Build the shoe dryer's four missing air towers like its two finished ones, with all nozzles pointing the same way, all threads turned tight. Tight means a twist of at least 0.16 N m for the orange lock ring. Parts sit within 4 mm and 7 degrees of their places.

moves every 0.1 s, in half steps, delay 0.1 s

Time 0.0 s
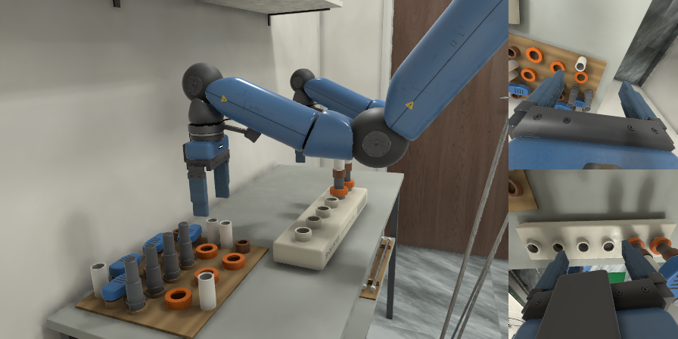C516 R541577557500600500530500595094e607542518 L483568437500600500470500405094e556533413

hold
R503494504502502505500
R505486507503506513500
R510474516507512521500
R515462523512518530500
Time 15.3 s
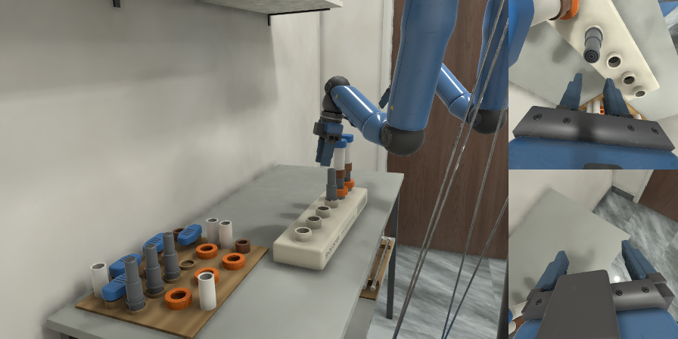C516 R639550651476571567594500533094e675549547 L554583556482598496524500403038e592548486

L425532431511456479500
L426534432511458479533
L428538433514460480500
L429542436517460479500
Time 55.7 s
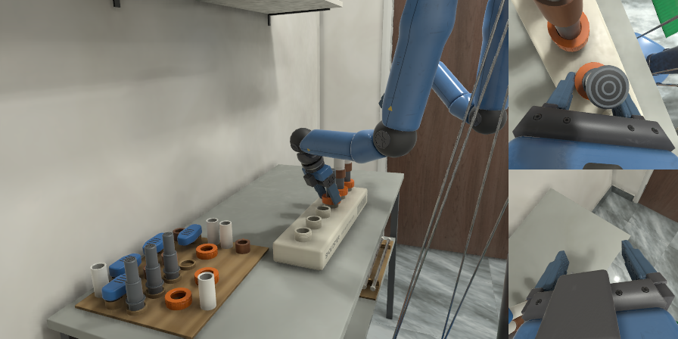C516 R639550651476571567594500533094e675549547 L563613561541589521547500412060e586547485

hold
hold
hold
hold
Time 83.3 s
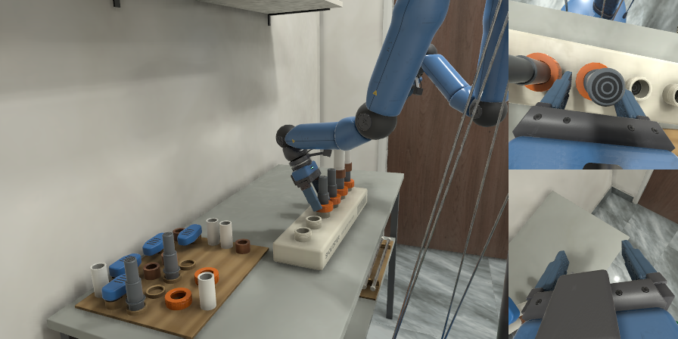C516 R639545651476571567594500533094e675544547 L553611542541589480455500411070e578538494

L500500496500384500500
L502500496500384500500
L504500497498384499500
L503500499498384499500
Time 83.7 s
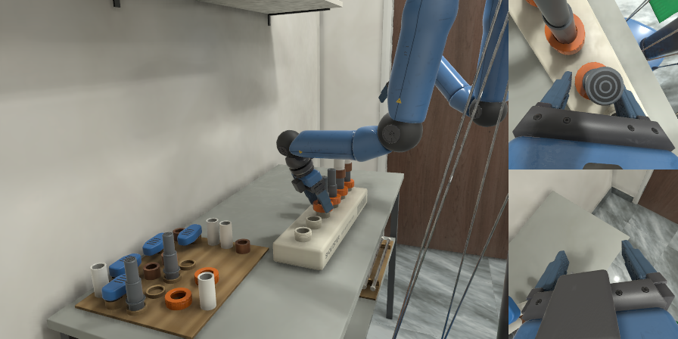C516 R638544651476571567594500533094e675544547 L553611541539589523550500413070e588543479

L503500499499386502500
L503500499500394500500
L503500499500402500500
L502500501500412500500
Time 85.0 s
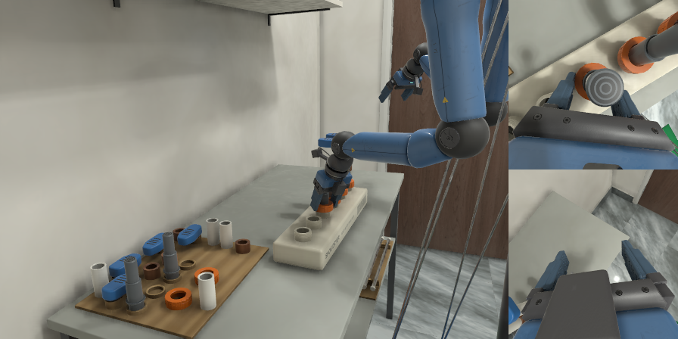C516 R639545651476571567594500533094e675544547 L554611541482589542592500540059e610541453

L500502500498552499500
L500502500500570500500
L500502500501578498500
L500502500500588500500
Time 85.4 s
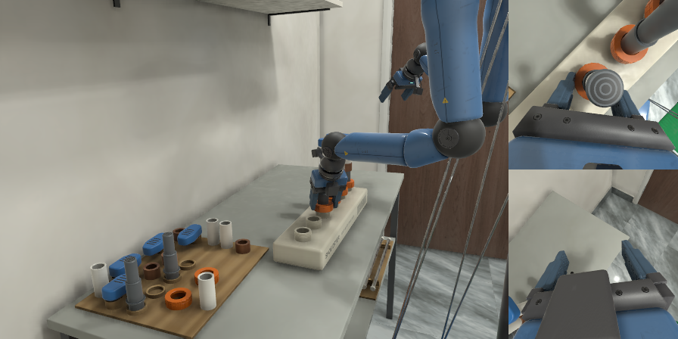C516 R639544651476571567594500533094e675544547 L554611541493589545599500515059e609542457

L500502500500596500500
L499502502500606500500
L499502502500614500500
L499502502500616500500
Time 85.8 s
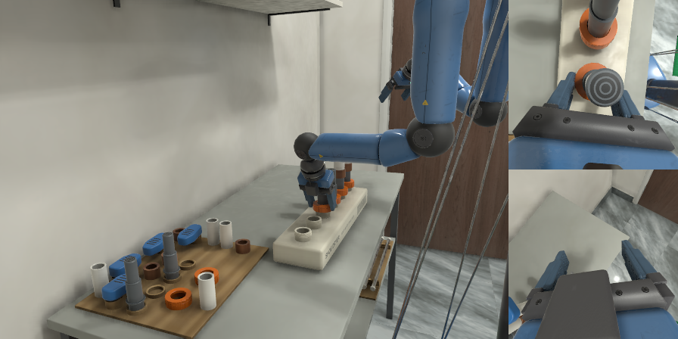C516 R639545651476571567594500533094e675544547 L554611541523589539586500449059e598544470

L499502502500616500500
L499502502500616500500
L501502503501616503500
L501502503501616503500
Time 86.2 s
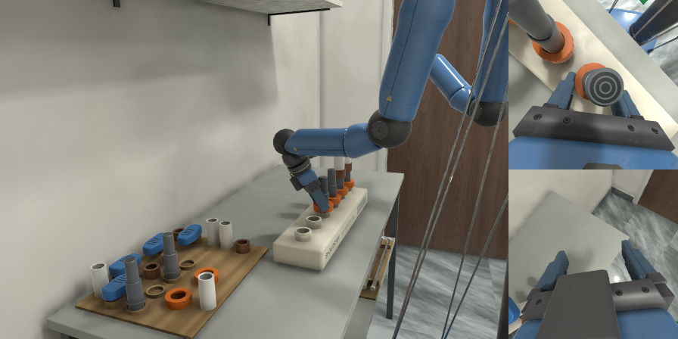C516 R639545651477571567594500533094e675544547 L553611541546589502504500400059e582541486

L501502503500604500511
L501500503500562500500
hold
L499500502502502501500
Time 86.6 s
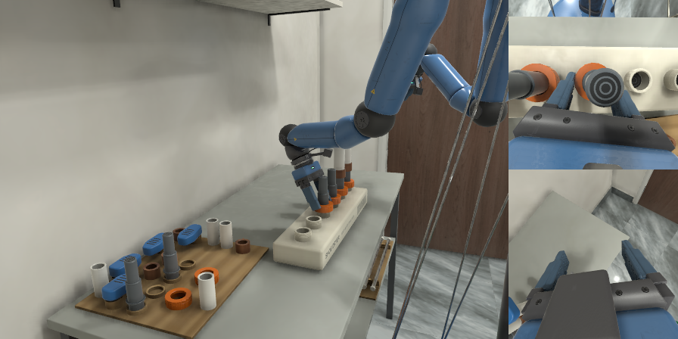C516 R639545651477571567594500533094e675544547 L554611542536589471438500422066e578538497

hold
hold
hold
L500500500500492500500
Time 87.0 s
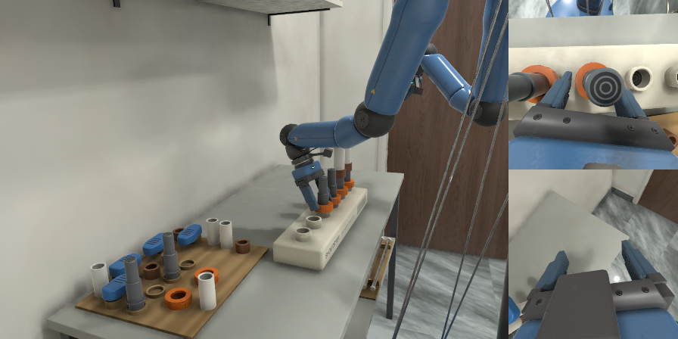C516 R639544651476571567594500533094e675544547 L553611542536589471437500422070e578538497

L501500498500452500500
L499500497500408500500
L500500496500386500500
L500500496500382500500
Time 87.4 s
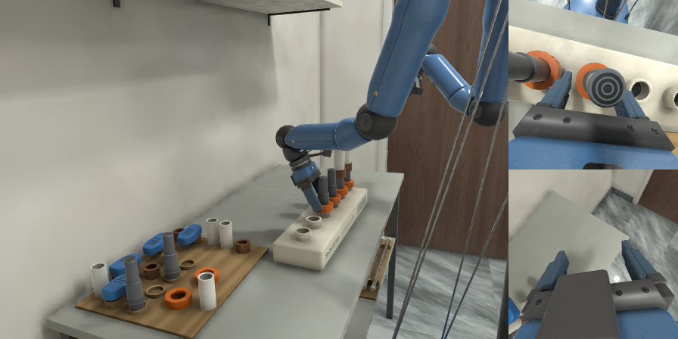C516 R639545651476571567594500533094e675544547 L553611542541589481458500409070e579539492

L502500496500384500500
L503500499500384500500
L503500499500384500500
L503500499500386500500
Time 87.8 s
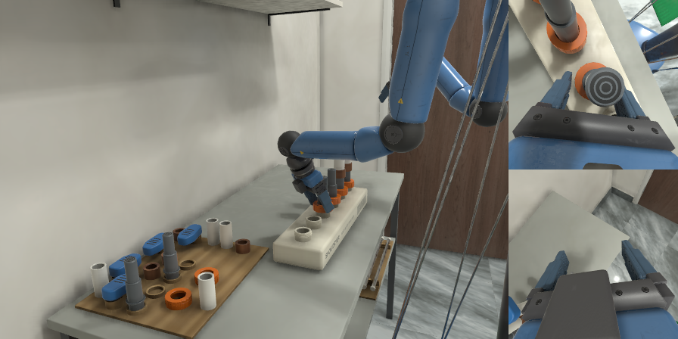C516 R639544651476571567594500533094e675544547 L553611541538589525554500416070e591543476

L503500499500392500500
L503500499500400500500
L501500498500408500500
L500500500500418500500
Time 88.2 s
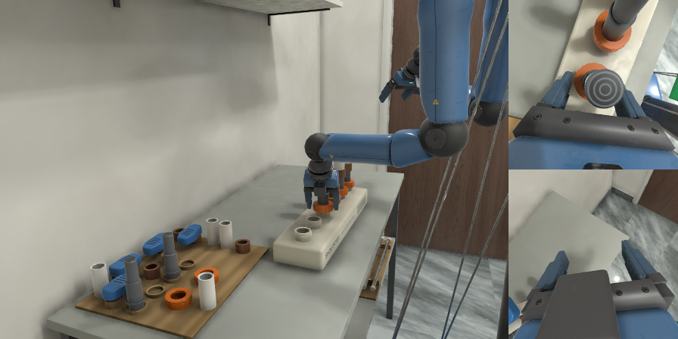C516 R639545651476571567594500533094e675544547 L554611541508589544598500482070e607543462

L502500501500426500500
L502500501501442498484
L500500500501470498500
hold
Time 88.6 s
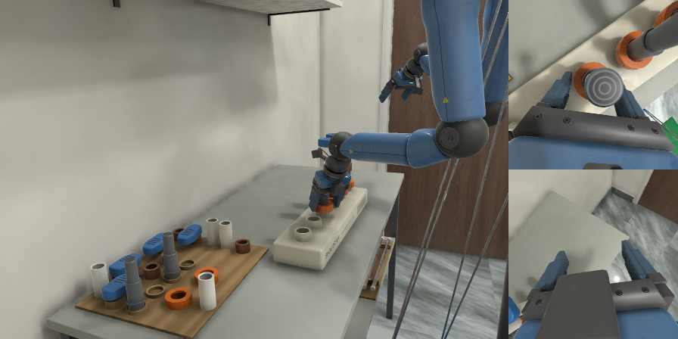C516 R639545651476571567594500533094e675544547 L554611541485589543595500532070e610542453

L500500500
hold
hold
L500500500500514500500
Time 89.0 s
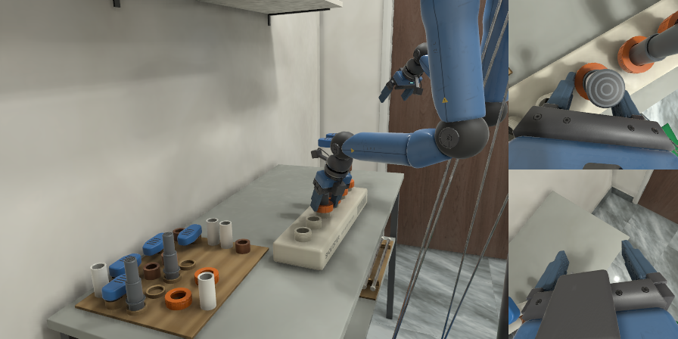C516 R639545651476571567594500533094e675544547 L554611541482589542592499540059e610542453

L500500500500542500500
L500500500500564500500
L500500500500574500500
L500502500500586500500
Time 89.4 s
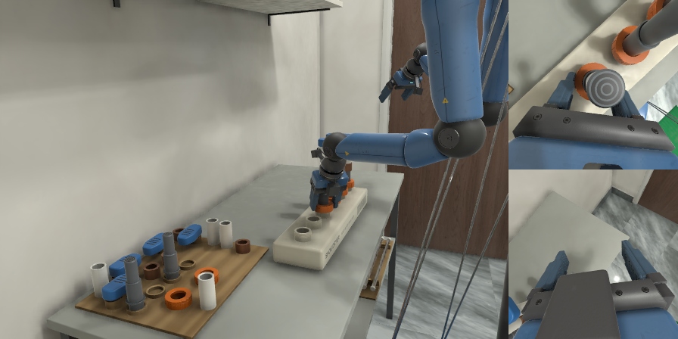C516 R639545651476571567594500533094e675544547 L554611541495589545599499513059e610542457

L498502499500594500500
L499502502500604500500
L499502502500612500500
L499502502500616500500
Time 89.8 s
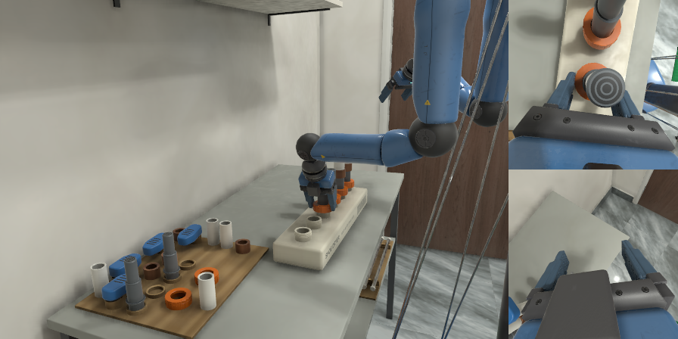C516 R639544651476571567594500533094e675544547 L554611541525589538584499445059e599544469

L499502502502616501500
L499502502502616501500
L499502502501616503500
L501502503502616501500
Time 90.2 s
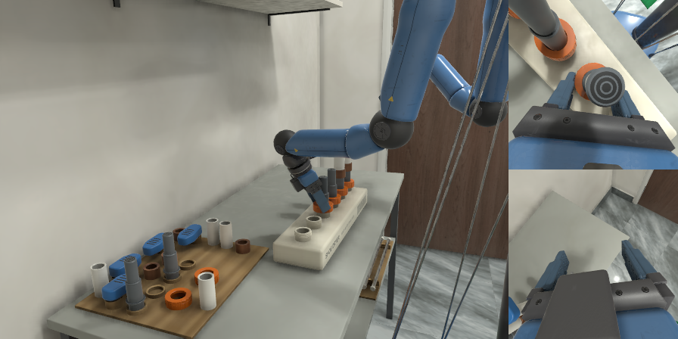C516 R639545651477571567594500533094e675544547 L553611541545589510521500402059e582541485

L501500503502614501511
L501500503502576501500
L499500502502530501500
L499500502
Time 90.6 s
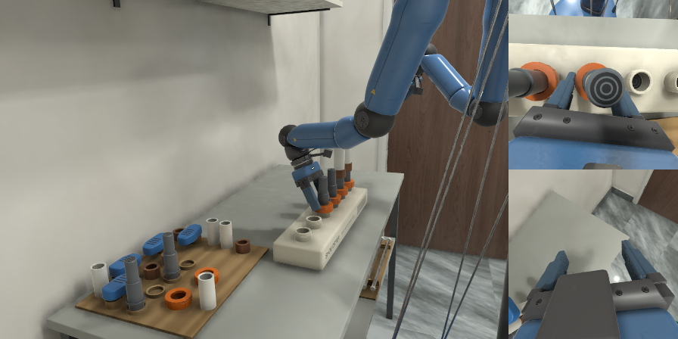C516 R639545651477571567594500533094e675544547 L553611542536589472439500421059e578538496

hold
hold
L500500500500496500500
L500500500500460500500
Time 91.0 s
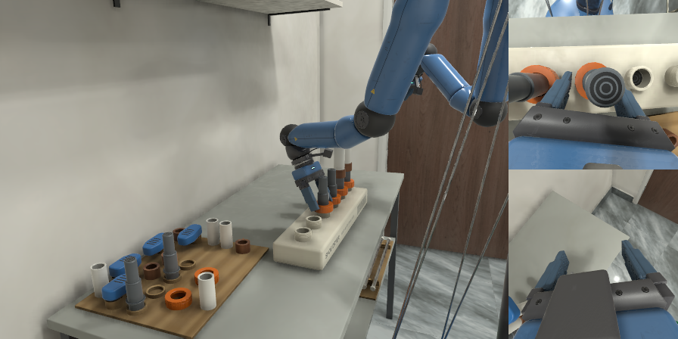C516 R639544651476571567594500533094e675544547 L553611542535589471437500423070e578538497

L501500498500414500500
L500500496500390500500
L500500496500384500500
L502500496500382500500
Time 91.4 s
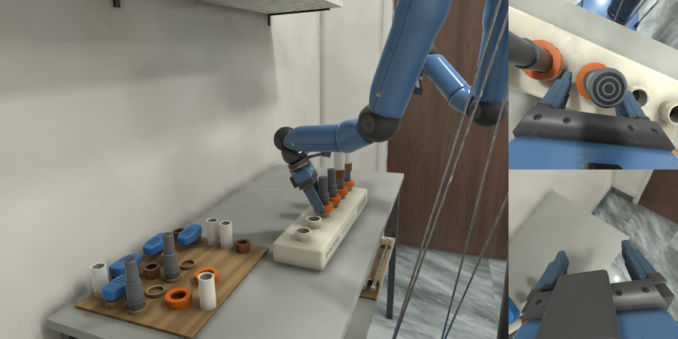C516 R639545652476571566594500533094e675544547 L553611542544589489475500403070e580540489

L502500496500382500500
L503500499500384500500
L503500499500386500500
L503500499500390500500
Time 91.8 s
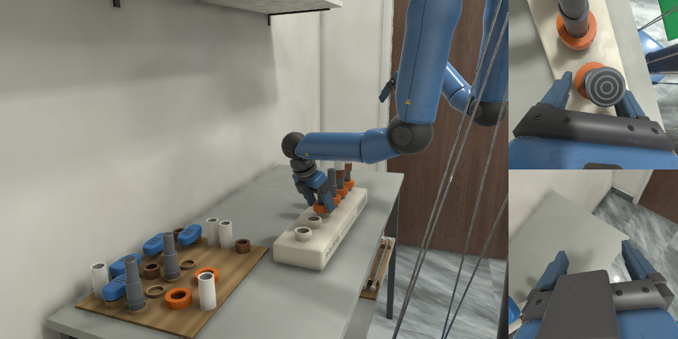C516 R639544651476571567594500533094e675544547 L553611541536589527560500420070e594544473

L503500499500398500500
L501500498500408500500
L500500500500418500500
L502500501500424500500
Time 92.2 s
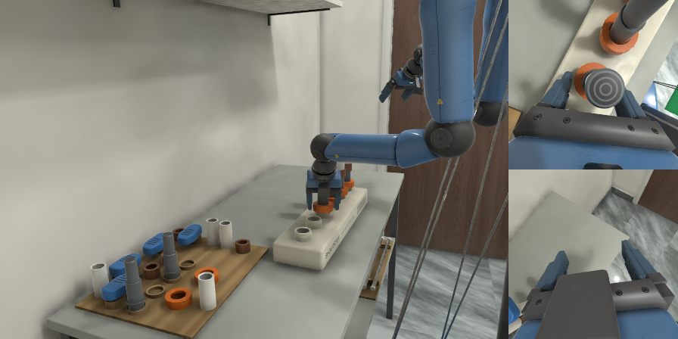C516 R639545651476571567594500533094e675544547 L554611541502589545600500496070e608543459

L502500501500436500484
L502500501501464498500
hold
L498500499500498500500
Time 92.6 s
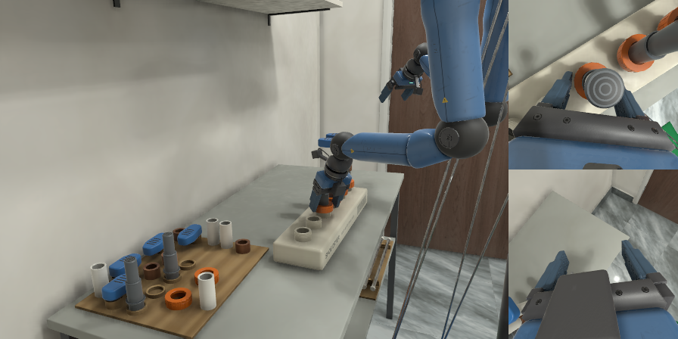C516 R639545651476571567594500533094e675544547 L554611541483589542592500539062e610542453

hold
hold
L500500500500510500500
L500500500500536500500
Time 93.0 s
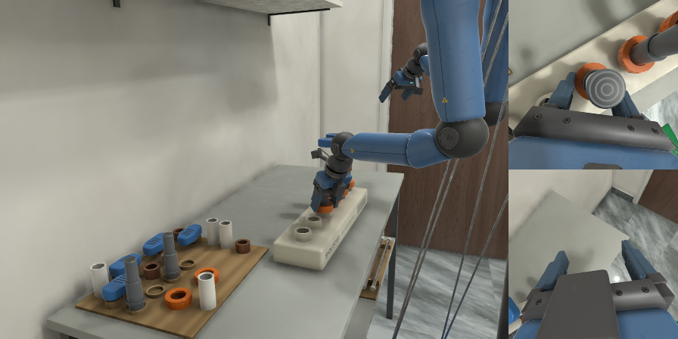C516 R639545651476571567594500533094e675544547 L554611541482589542592500540059e610542453

L500500500500560500500
L500500500500572500500
L500500500500584500500
L498502499500594500500
